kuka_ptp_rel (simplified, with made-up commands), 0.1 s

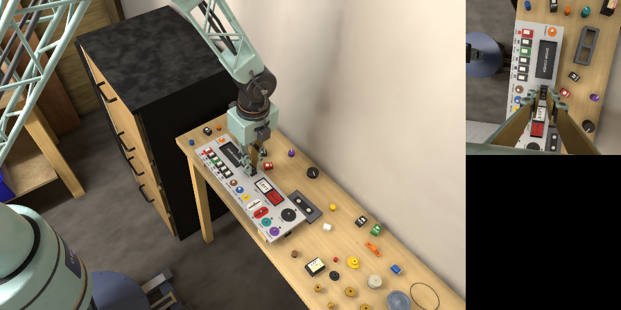R joints 7 39 113 0 28 81, 732 -87 74, 0 0 -100, 100 3 0, 16. Torso joints 164. Base. Camera 331 -625 947, 33 54 -78, 84 -55 -2

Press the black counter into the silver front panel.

PTP_REL {A1 0.00, A2 0.16, A3 0.00, A4 0.00, A5 -0.15, A6 0.00}
GRIP(9.1)
